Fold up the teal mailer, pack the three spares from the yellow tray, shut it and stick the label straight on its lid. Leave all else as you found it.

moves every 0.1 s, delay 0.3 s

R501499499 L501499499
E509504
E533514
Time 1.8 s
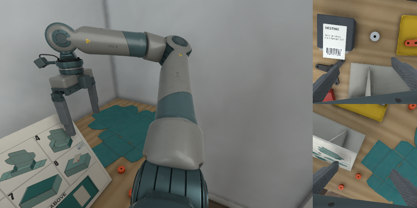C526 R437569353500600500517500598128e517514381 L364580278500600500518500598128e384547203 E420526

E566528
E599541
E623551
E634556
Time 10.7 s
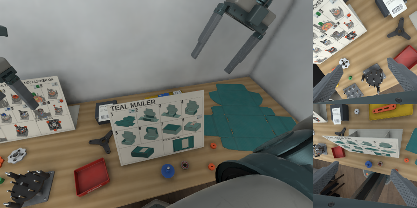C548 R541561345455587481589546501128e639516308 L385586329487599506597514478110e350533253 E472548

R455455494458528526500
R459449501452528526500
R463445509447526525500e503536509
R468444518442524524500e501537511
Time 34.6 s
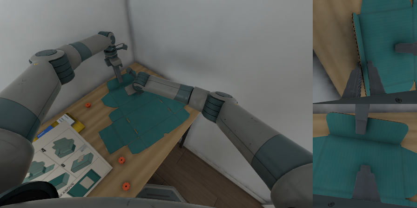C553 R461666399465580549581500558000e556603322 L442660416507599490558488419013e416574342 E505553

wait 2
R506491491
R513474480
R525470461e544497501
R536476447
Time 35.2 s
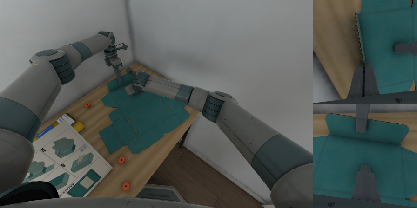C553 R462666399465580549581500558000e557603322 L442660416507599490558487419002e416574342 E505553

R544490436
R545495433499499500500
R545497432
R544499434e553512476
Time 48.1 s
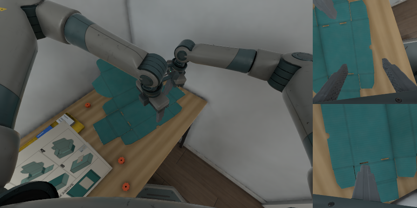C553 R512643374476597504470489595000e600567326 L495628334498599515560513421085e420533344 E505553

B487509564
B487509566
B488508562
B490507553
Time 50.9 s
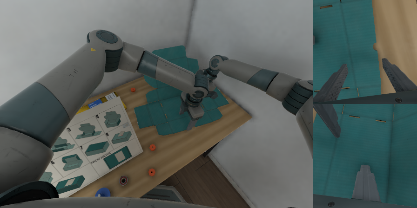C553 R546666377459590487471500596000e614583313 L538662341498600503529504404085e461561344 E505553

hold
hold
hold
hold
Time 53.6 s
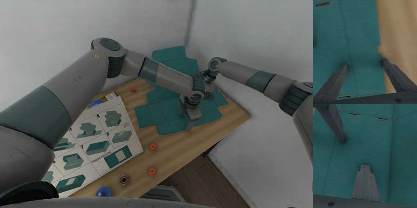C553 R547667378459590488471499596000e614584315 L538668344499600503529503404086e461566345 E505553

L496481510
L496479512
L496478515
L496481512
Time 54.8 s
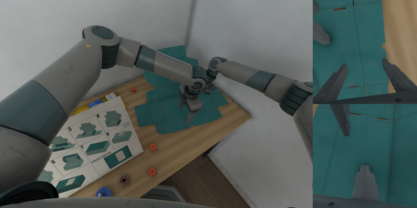C553 R547666378459590488471499596000e614584314 L537658348499600504529504404085e459559346 E505553

L496483510
L494475514501500500500e495482503
L495474515503500501500
L495476515505500501485
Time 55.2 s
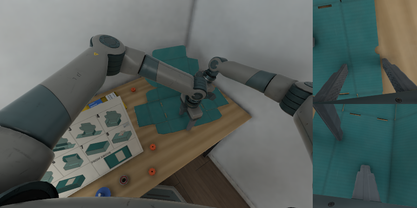C553 R547666378459590488471499596000e614584314 L538664344498600504529504404085e460563345 E505553

L495484515506500502500
L494490516508500502481
L492493520511500504500
L491493524514500504490
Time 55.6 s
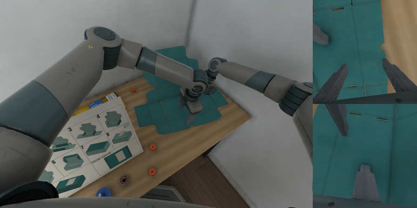C553 R547667378459590489471499596000e614584314 L536657349498600508529508405070e459557346 E505553

L491496525517500506500
L492500523518500506495e519490497
Re496506501 L494505519518500506500
L494508516517500505496
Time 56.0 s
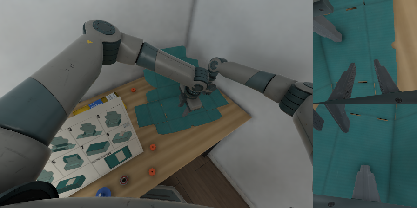C553 R547667378459590488471499596000e614584314 L534655355494598518529519406045e461554346 E505553

L495509513515500504500
L496509510512500503500
L497506507507500502500
L499502503502500501500
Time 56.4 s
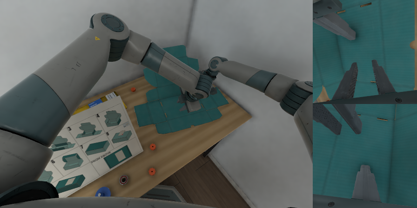C553 R546666378459590489471499596000e614583314 L532655363488591540526542413036e468551344 E505553

L501495494494500499500
L504490485487500496500
L506488476482500494500
L508490470479500493500
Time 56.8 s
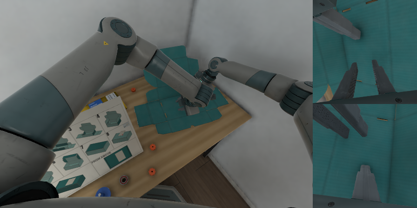C553 R546667378459590489471499596000e614583314 L531657365486587547525549417036e470552343 E505553

L510497468479500493500
L510500468480500494495
L507488465486500495500
L501473461492500497490e492485502
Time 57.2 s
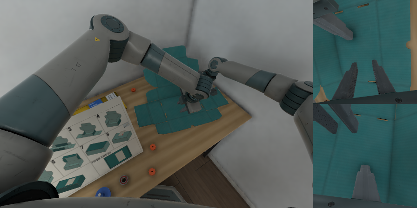C553 R547667378459590489471499596000e614583314 L533654358490594531528533410036e465551345 E505553

L486468458498500498500
L471476457500500498490
L457490459501500497500
L449499462500500497489
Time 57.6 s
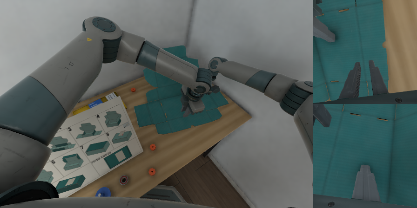C553 R547667378459590488471499596000e614583314 L536651347496599514529515405021e461551346 E505553

L445504464500501496500
L447504466500501497500e455502502
L462503475e469501501
L480502486500500499500e485500500
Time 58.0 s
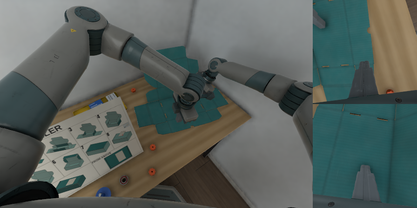C553 R547667378459590489471499596000e614584314 L522646331500599515529514406000e446547348 E505553

hold
hold
hold
hold
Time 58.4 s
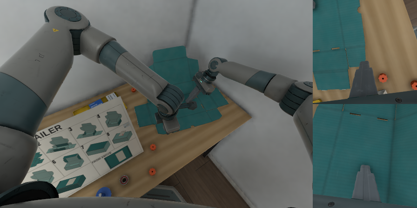C553 R547667378459590488471499596000e614584314 L511647324503599516529514405000e439547348 E505553

hold
hold
hold
L500501500
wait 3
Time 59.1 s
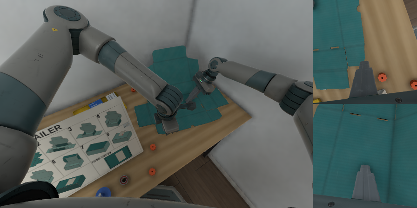C553 R547667378459590489471499596000e614584314 L510647324503599515529514405000e439547348 E505553

L512506512499500501529
L524512523498500501540
L535517532497500502540
L537519534497501502540
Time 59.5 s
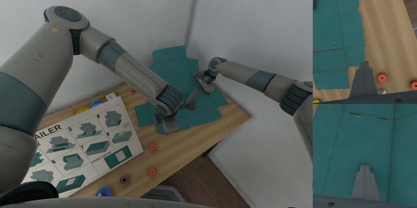C553 R547667378459590489471499596000e614584314 L510647324503599515529514405000e439547348 E505553

L538519534497501502535
L537519534497501501536
L536519533497500501500
L534521531498500501504
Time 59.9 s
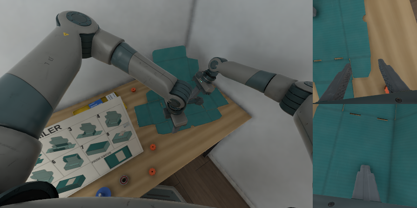C553 R547667378459590488471499596000e614584314 L521653334500599512528511405087e449552348 E505553

L526526524e528521494
L517530516500501500500
L507526508
L502518504
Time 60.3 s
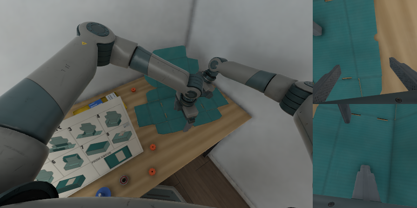C553 R547667378459590488471499596000e614584314 L533658343498600508528508404119e457557346 E505553

L499509503
L498504504
L498502506
L497503508
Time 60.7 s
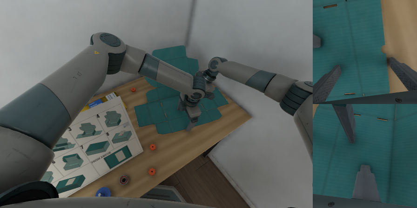C553 R547667378459590489471499596000e614583314 L537667348498600507527508404119e462563345 E505553

hold
L497502506
hold
L498502504502499501500
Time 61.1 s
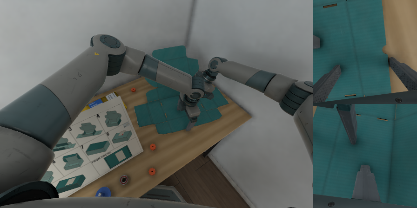C553 R547667379459590489471499596000e614583315 L537668349498600506527506404121e461564345 E505553

hold
hold
hold
L498500504
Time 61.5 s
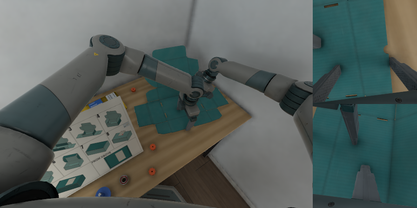C553 R547667379459590489471499596000e614584315 L537668349498600506527506404120e461564345 E505553

L498498504
L498495504
L498493504
L498490505
L497488506
L497485507
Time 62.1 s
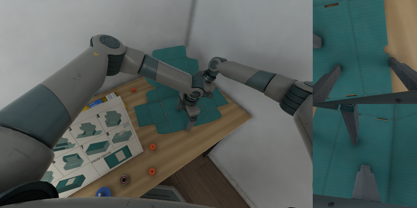C553 R547666379459590489471499596000e614583315 L537667349498600506527507404121e461563345 E505553

L497483508
L497482507
L497483508e497488502
L497487506e498490501
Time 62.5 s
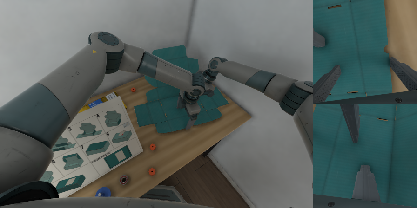C553 R546667379459590489471499596000e614583315 L536664351498600507527507404119e460562346 E505553

hold
L499497501
hold
hold
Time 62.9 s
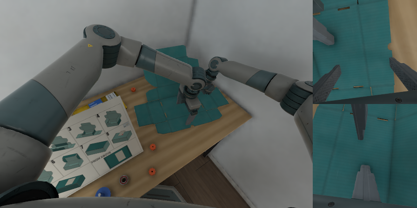C553 R547666378459590489471499596000e614583314 L536658353498600508527508404119e459557346 E505553

R499504497 L504508488500500500490
R497496498499500501500 L508515477
R481490498496501508500 L508515477
R463486498494502516500 L505508485
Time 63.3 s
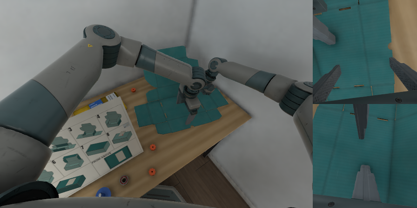C553 R547667378459590489471499596000e614584314 L536659353497600508527508404119e459557346 E505553

R463495497495502515500 L501501494500500499500
R475508497
R489516498
R496516499500500501500
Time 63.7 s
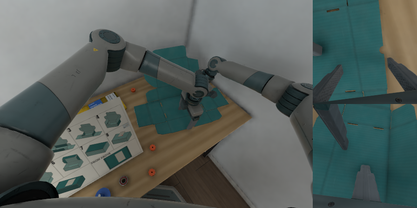C553 R538664377448584485472500596000e611587314 L538663346497600508527508404109e462560344 E505553

R499513499
hold
hold
hold
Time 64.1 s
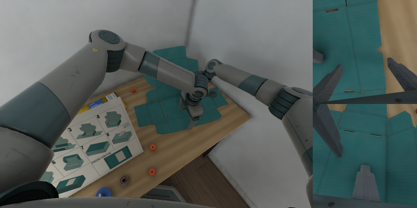C553 R536667378444582484472500596000e609590315 L538663346498600507527508404109e462561345 E505553

hold
hold
L498509502
L498516503
L498518503
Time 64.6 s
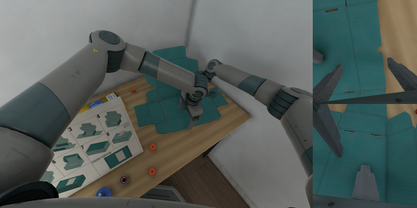C553 R536667378444581484472500596000e608591315 L538663347498600507527508404109e462561345 E505553

L498513503
L498507505
L498504506
R499513497 L497503508
